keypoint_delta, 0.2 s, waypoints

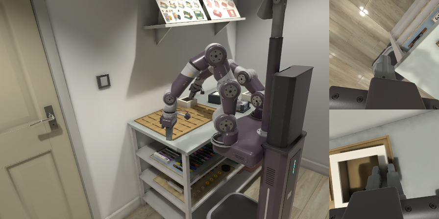R 179 576 1701, -33 84 42, 79 1 61, 16. L -21 536 954, -10 99 3, 36 0 93, 0. Base. Camera 1445, -3 37 93, 100 8 0

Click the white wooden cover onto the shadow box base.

R500500500504500503496500497 L500500500 B500500500
